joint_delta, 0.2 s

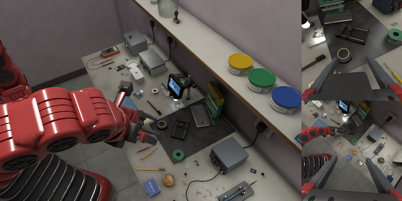R joints 35 33 -30 8 30 -36 140, 647 67 490, 8 42 -90, 99 -17 1, 80. L joints 55 -2 -22 21 -16 -15 -42, 571 372 48, 64 28 -72, 40 -92 0, 80. Torso joints 816. Camera 808 -188 975, -26 59 -76, 95 31 -8

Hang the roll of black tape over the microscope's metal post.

L524510517490536499501500
